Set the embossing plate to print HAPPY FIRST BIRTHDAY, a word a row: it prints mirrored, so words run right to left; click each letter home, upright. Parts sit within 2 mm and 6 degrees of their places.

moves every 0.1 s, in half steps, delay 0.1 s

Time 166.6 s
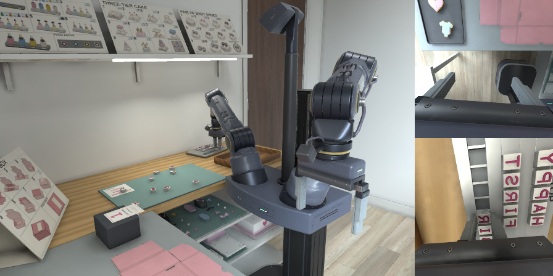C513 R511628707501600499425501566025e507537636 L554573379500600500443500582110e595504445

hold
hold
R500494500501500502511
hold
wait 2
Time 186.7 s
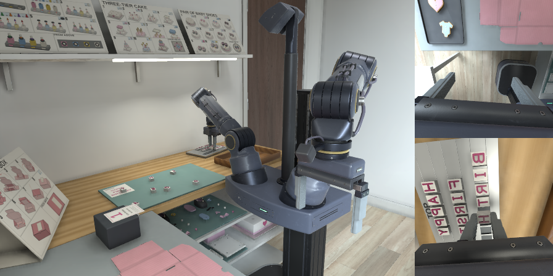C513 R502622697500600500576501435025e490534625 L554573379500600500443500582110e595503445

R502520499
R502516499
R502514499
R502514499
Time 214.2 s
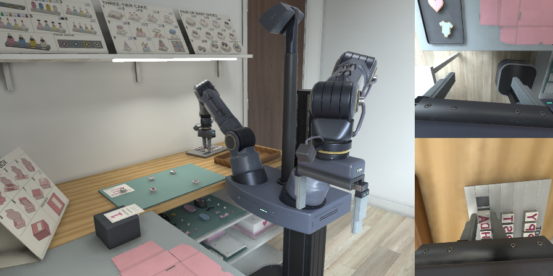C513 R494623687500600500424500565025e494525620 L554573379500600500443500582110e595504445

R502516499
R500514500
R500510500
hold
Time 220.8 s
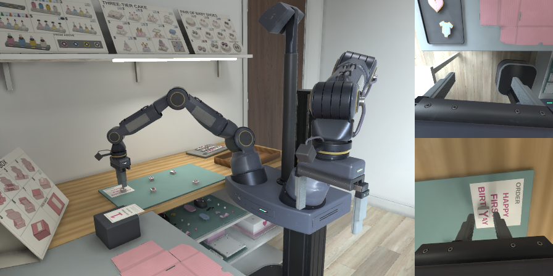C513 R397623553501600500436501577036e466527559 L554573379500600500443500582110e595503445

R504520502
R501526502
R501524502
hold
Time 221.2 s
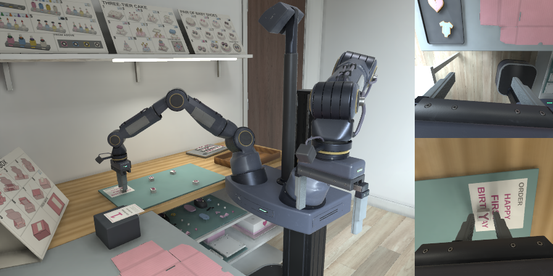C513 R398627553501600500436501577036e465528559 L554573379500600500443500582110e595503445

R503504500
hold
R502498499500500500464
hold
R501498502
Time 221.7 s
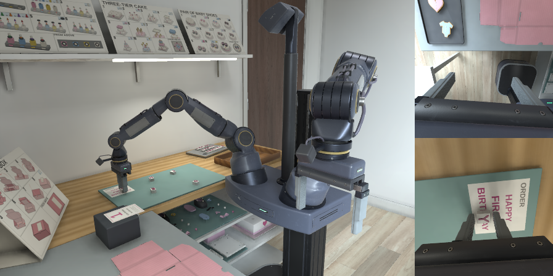C513 R398629553501600500436501577036e464529559 L554573379500600500443500582110e595503445

hold
hold
hold
R501488502
R501466502
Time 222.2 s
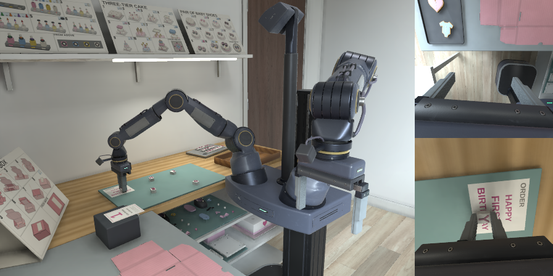C513 R398628553501600500436501577025e464529559 L554573379500600500443500582110e595503445

R510446512
R526432535
R546444563500498500500
R559470584500496500500
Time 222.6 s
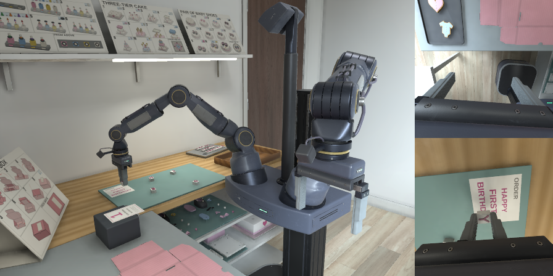C513 R400619556501600500436500577025e469523561 L554573379500600500443500582110e595503445

R566492593500496500500e541460544
R570500598e541464544
R569500593500498500500e541470544
R567498595500496500500e540474545
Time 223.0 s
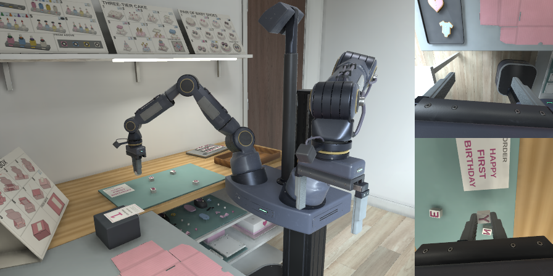C513 R415616577500600500434500575025e480512574 L554573379500600500443500582110e595503445

R569498596
R569498596502496499500
R570500598
R569498593500496500500
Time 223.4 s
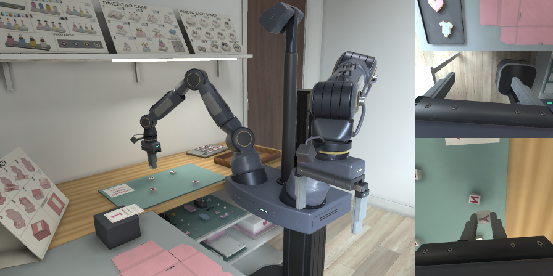C513 R429615597500600500432500573025e489507583 L554573379500600500443500582110e595503445

R567498595
R569498596500496500500
R567500595
R570498595502498499500
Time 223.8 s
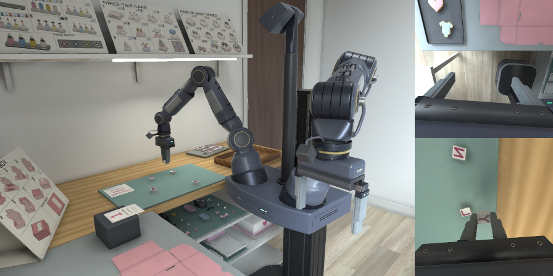C513 R443615617500600500430500571025e495505589 L554573379500600500443500582110e595503445

R571498597500496500500
R567498595500496500500
R570500598
R570500598502496499500
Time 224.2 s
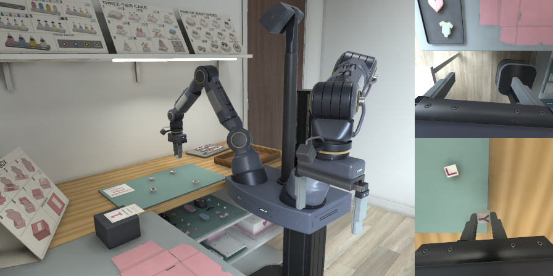C513 R455615634500600499429500570025e497506593 L554573379500600500443500582110e595503445

R567498595
R569498596500496500500
R570500595
R570502595500496500500
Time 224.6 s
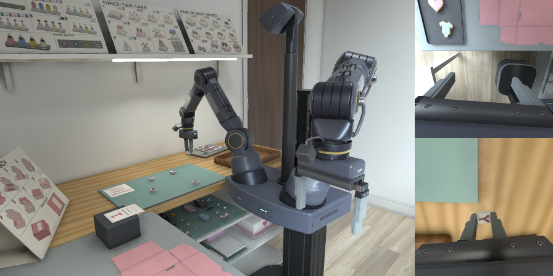C513 R470615654501600500427501568025e496509599 L554573379500600500443500582110e595503445

R569510593
R566520593503496500500
R559528581
R544526560500498500500
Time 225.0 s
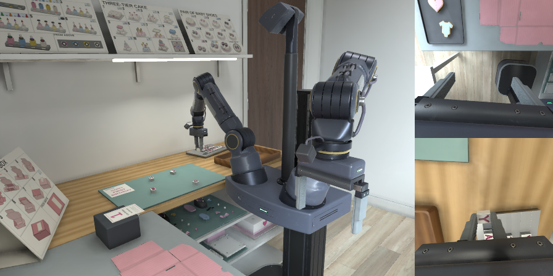C513 R484618674501600500425501567025e494516609 L554573379500600500443500582110e595503445

R525518534500498500500
R513508515
hold
hold
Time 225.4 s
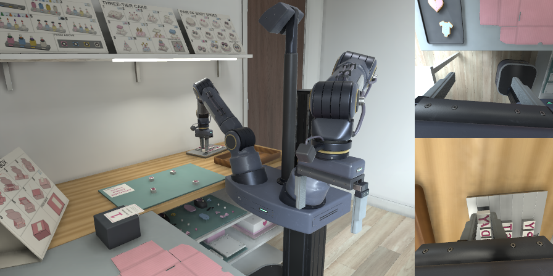C513 R490622683501600500424501565025e493522616 L554572379500600500443500582110e595503445

hold
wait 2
R500498497
hold
hold
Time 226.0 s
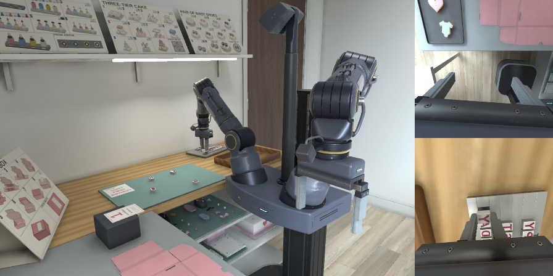C513 R490622682501600500424501565025e493522616 L554573379500600500443500582110e595503445

hold
R501510502
R501518502
R500520500
R502516499
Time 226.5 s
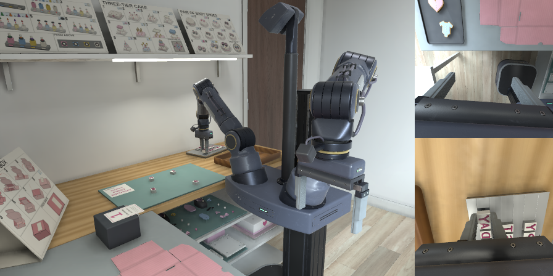C513 R490624682501600500424501566025e493523617 L554573379500600500443500582110e595503445

R502516499e490510503
R503514500
R500508500
hold
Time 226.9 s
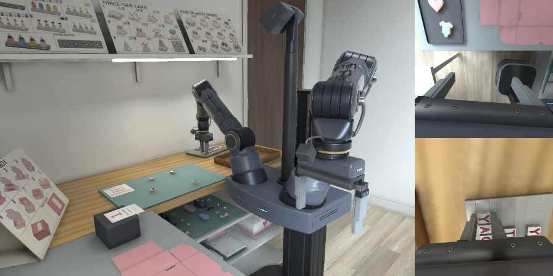C513 R490627682501600500424501565025e491525618 L554573379500600500443500582110e595503445

hold
R502510499
R502516499
R502520499
R502522499
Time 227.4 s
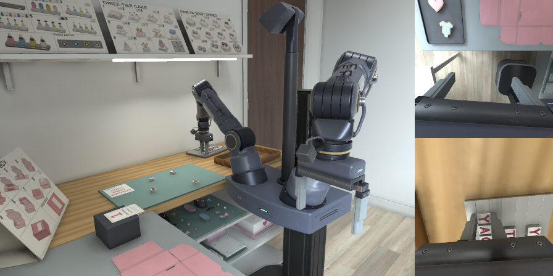C513 R490627682500600500424500565025e491525618 L554573379500600500443500582110e595503445

R500522500
R500520500
R500508500
R500496500
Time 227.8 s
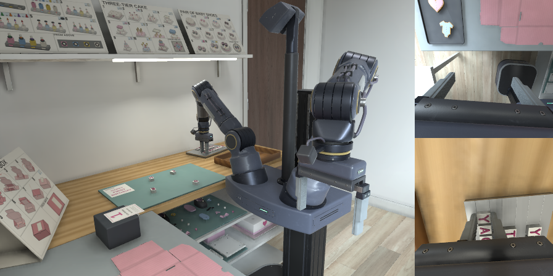C513 R490627682501600500424500565025e491525618 L554573379500600500443500582110e595503444

R500494500
hold
hold
R500494500500500500511
hold
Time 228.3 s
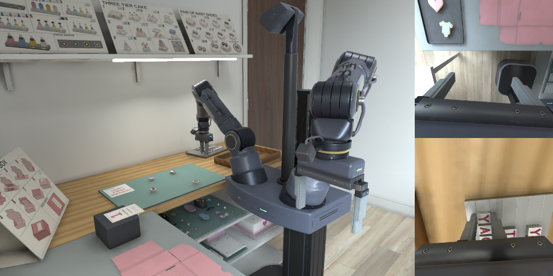C513 R490627682501600500424501565025e491525618 L554572379500600500443500582110e595503445

hold
hold
R503494500
R503478500
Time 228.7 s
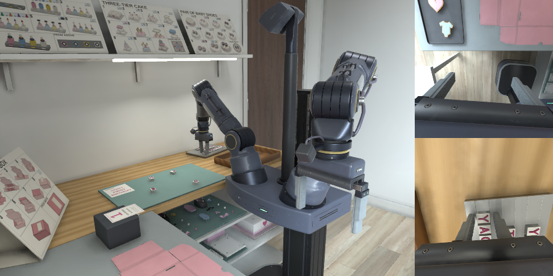C513 R489626682501600500424501565036e492524618 L554572379500600500443500582110e595503445

R503456497
R505428493
R507410486500500500540
R511404470498500501540
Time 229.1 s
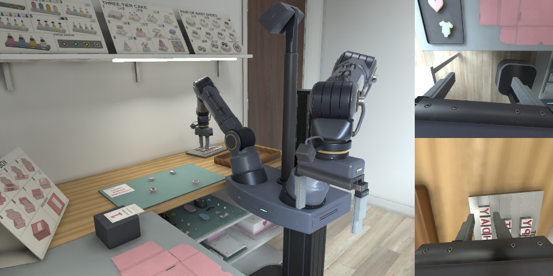C513 R490613681501600500424500565036e495517612 L554572379500600500443500582110e595503445

R519414451498500501540
R526426437500500500540
R529434425500500500540
R532442419499500498536
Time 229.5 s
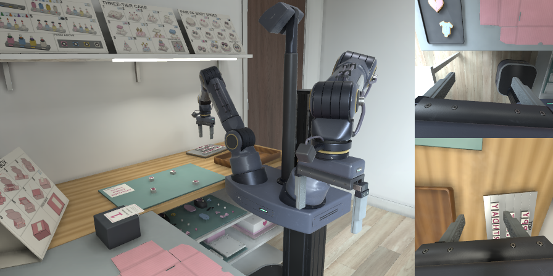C513 R494597669500600501424500565081e505505599 L554573379500600500443500582110e595503445

R532444419
R526454434
R519468454
R509484477
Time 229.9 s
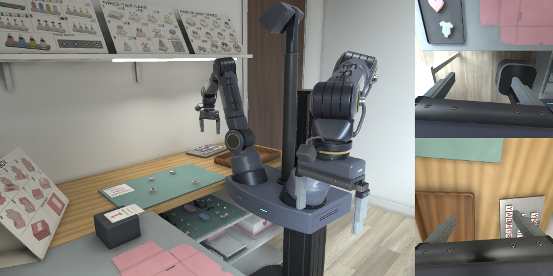C513 R500587655501600500424500565110e521497587 L554573379500600500443500582110e595503445

hold
hold
hold
hold
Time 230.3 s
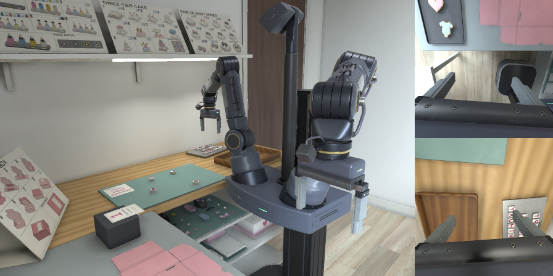C513 R500587654501600500424501565110e522496586 L554573379500600500443500582110e595503445

hold
hold
hold
hold
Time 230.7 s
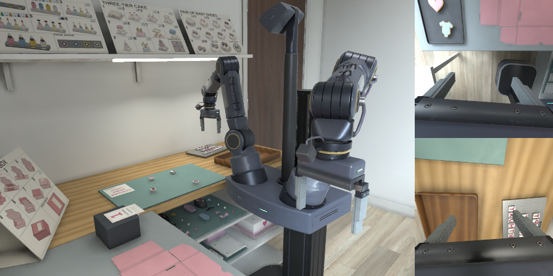C513 R500587654501600500424501565110e521496586 L554573379500600500443500582110e595503445

hold
hold
hold
hold
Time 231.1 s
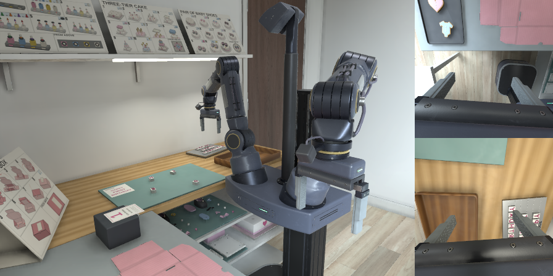C513 R500587654501600500424501565110e521496586 L554573379500600500443500582110e595503445

done
